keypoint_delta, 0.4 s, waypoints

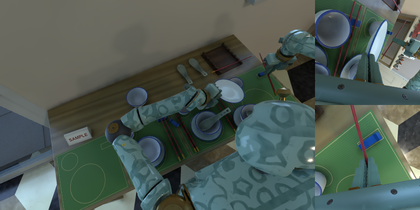R 505 719 519, -1 100 5, 100 1 4, 5. L 216 660 362, 68 63 38, 53 -78 34, 2. Base. Camera 784, -8 89 44, 100 9 0

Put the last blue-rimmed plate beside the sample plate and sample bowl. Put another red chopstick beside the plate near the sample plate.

R534511475502500496492500505 L599506533515502454518495461 B500500500
